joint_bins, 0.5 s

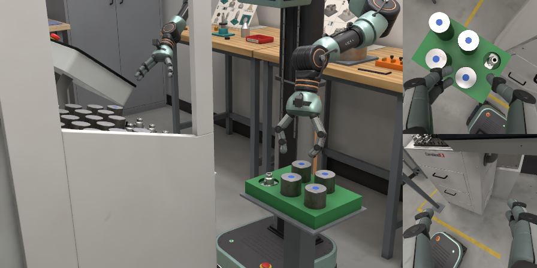R joints -48 64 112 135 -10 3, 371 -326 93, 65 50 -57, 53 -84 -12, 126, tips 0 -75 146, 12 74 147, -12 74 147. L joints -9 62 86 49 -60 123, 457 617 97, 32 22 -92, 53 -85 -1, 58, tips 0 38 146, 12 -37 146, -12 -37 147. Torso joints 893. Base. Camera 1349 1575 620, -50 -79 -35, -84 54 -3

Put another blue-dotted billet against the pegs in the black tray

128 128 128 129 128 127 255 128 128 128 128 128 128 128 128 128 115 136 134 127 138 149 117 128 128 128 128 128 128 128 128 128 128 128 128 128
